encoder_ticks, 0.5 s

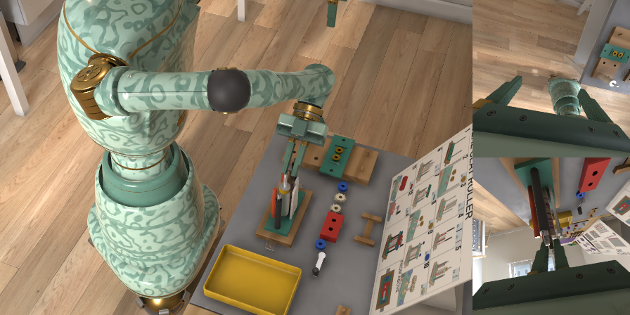R joints 122 2 -127 83 -138 143 -77, 520 -173 153, -1 -81 -59, 100 -1 0, 12. L joints 137 54 -107 101 153 -120 86, 489 296 270, 0 0 -100, 0 -100 0, 110. Torso joints 242. Base. Camera 769 -1088 1280, -25 61 -75, 93 37 -2
3434,2070,607,2989,479,3673,1172,12,3605,2665,828,3196,3786,679,3029,110,242,0,0,2048

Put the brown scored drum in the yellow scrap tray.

3498,2069,602,3000,509,3686,1134,0,3606,2666,828,3198,3786,679,3029,110,242,0,0,2048
